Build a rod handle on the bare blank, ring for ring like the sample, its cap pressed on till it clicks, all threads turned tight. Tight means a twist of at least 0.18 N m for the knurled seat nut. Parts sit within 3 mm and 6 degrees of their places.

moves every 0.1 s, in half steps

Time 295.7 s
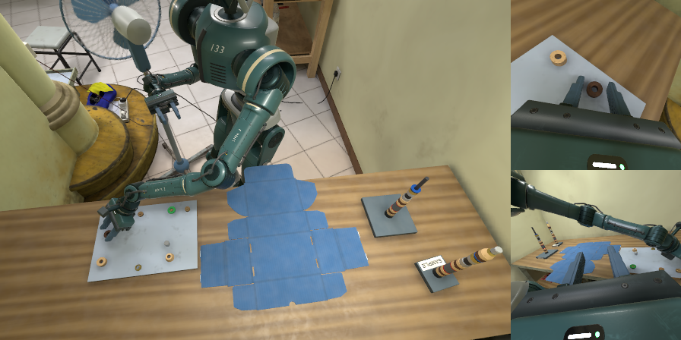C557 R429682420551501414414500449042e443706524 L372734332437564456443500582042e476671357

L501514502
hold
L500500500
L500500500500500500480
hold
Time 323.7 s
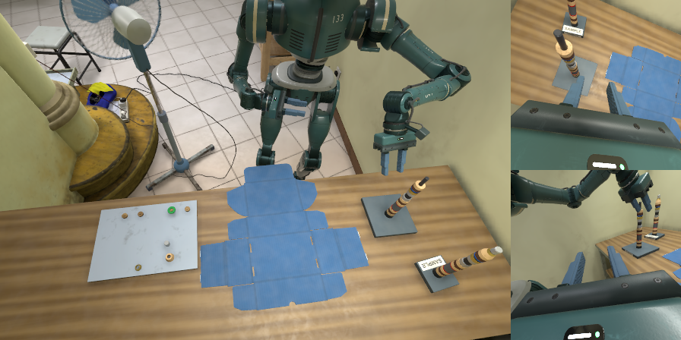C557 R549681433597501477477500403042e483706516 L608678361512581443402500479042e664646431

B538477443
B543473435
B547470428
B549469424
B551468421
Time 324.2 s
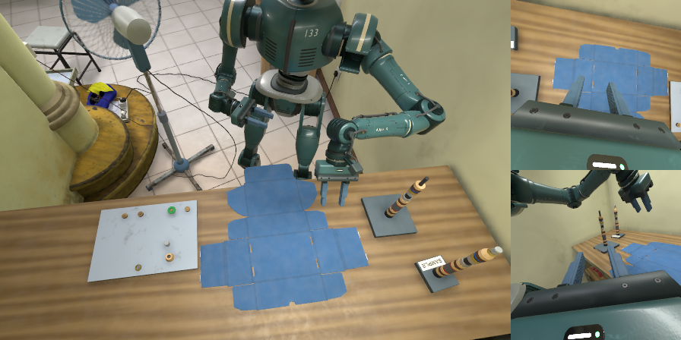C557 R513682418589501454454500411042e469706514 L553679333498581442400500503042e624646388

B553466419
B553466419
B552466420
B549468423
B546470428
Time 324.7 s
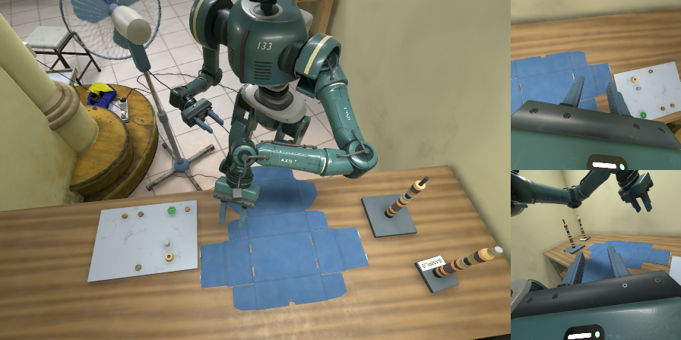C557 R466682411572501430430500428042e452706516 L480679319482581445405500532042e564646351

B542474435
B538477442
B532481452
B525485462
B518490472
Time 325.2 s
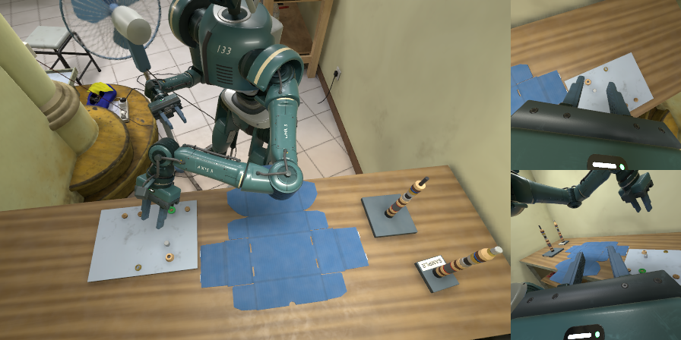C557 R434682415556500417417500444042e441706521 L429679322471581449413500550042e518646336

B511494483
hold
hold
hold
hold
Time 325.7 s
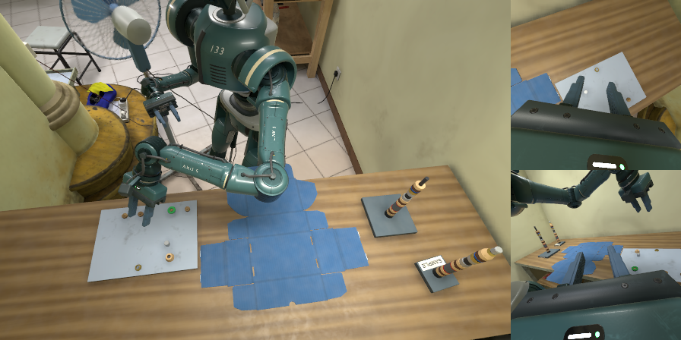C557 R430681416554501416416500446042e440706521 L422678323470581450415500552042e511646335

hold
L503514496
L506532490503498498500
L509558483510492497500
L513576479518486495500
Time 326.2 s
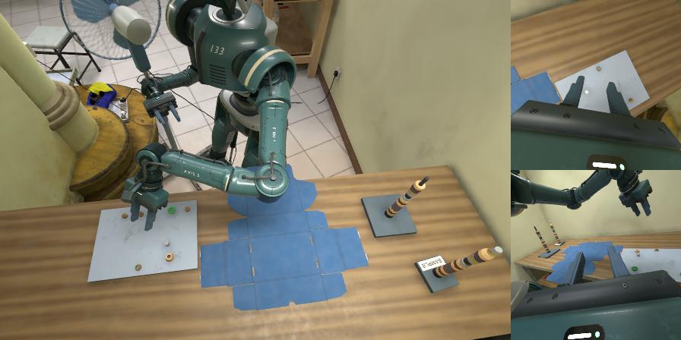C557 R430682416554501416416500446042e440706521 L423685321472583452414500550042e512648335

L516586480523482492500
L516586480527480492500
L514580483527480492500
L514574483527480492500
L514570488527480492500
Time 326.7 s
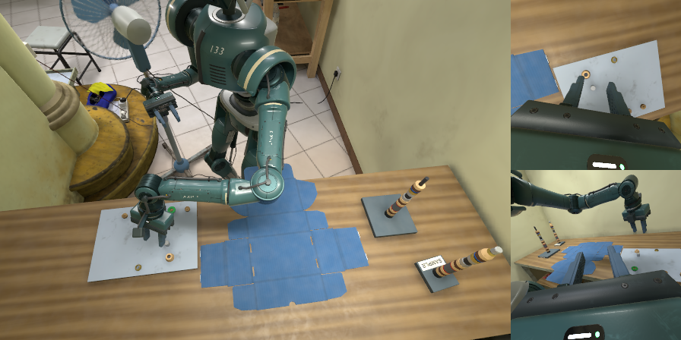C557 R430682416554501416416500446042e440706521 L427707316485594469406496534042e510655337

L512568489529478491500
L511568491528478489500
L511566491526480490500
L510564494525480491500
L508558493522482495500
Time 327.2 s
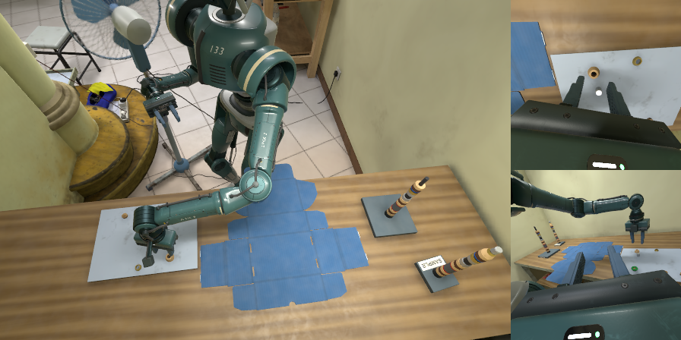C557 R430682416554501416416500446042e440706521 L430724314498600493401499514042e502660340

L505546497516488496500
L503534498
L500518500502498499500
hold
hold
